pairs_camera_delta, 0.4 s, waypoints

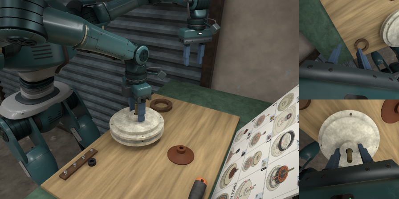R -43 48 729, -1 87 48, 51 42 -75, 52. L 163 -144 813, 0 87 49, -94 16 -29, 45. Base. Camera 1318, 0 -87 -49

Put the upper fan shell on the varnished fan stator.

R: position x=+0 y=+10 z=+6 rotation rx=+0.3 ry=-0.3 rz=-0.4 grip=-10 | L: position x=+0 y=+0 z=+0 rotation rx=+0.5 ry=-0.4 rz=+0.7 | base forward=+0 left=+0 turn_left=+0.0
